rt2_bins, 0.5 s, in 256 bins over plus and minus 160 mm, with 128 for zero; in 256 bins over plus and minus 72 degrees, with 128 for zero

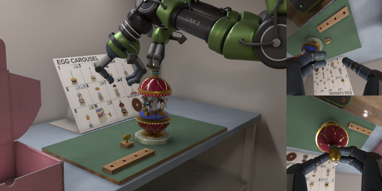R 519 30 256, 9 14 -99, -41 91 9, 18, tips 0 -18 129, 12 18 131, -12 17 131. L 487 232 241, 28 -20 -94, 58 82 0, 35, tips 0 27 129, 12 -26 131, -12 -25 130. Base. Camera -168 923 422, 62 -75 -22, -77 -64 3

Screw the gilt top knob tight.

0 128 128 129 128 128 126 248 128 128 128 128 128 128 128 128 128 128 128 128 128 128 128 184 128 128 128 128 128 128 128 128 128 128 128 128
